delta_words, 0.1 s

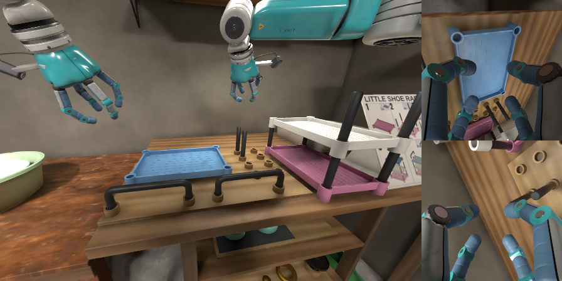R 125 14 512, 31 75 58, -86 48 -17, 42, tips 0 -27 123, 27 0 123, 0 28 123, -27 0 123. L -246 44 330, 9 87 49, -85 -19 49, 50, tips 0 31 123, 32 0 123, 0 -31 124, -32 0 123. Base. Head -21 20. Camera 279, 0 34 94, 100 0 0

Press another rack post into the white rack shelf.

R left 1 down 54 away 1 tipaway 1 cw 4 close 1t500500500i500500500m500501500r500500500 L right 0 open 1t500500500i501500500m500500500r500500499 B500500500 E500500
